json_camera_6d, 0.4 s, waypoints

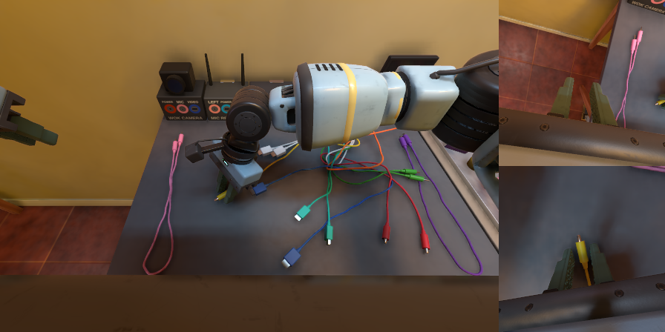R -56 61 462, -28 70 66, -59 -66 46, 24. L -348 -47 329, 0 25 97, 100 -1 0, 25. Base. Head 0 55. Camera 430, 0 -57 -82
{"right": {"position": [-0.056, 0.061, 0.462], "rotation": [-0.758, 0.262, -0.598, -0.591, -0.663, 0.459], "gripper": 0.024}, "left": {"position": [-0.348, -0.047, 0.329], "rotation": [-0.010, -0.969, 0.247, 1.000, -0.010, 0.001], "gripper": 0.025}, "base": [0.000, 0.000, 0.000], "head": [0.001, 0.964]}

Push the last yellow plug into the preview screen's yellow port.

{"right": {"position": [-0.056, 0.061, 0.463], "rotation": [-0.757, 0.262, -0.598, -0.592, -0.663, 0.459], "gripper": 0.000}, "left": {"position": [-0.348, -0.047, 0.329], "rotation": [-0.010, -0.969, 0.247, 1.000, -0.010, 0.001], "gripper": 0.025}, "base": [0.000, 0.000, 0.000], "head": [0.001, 0.963]}
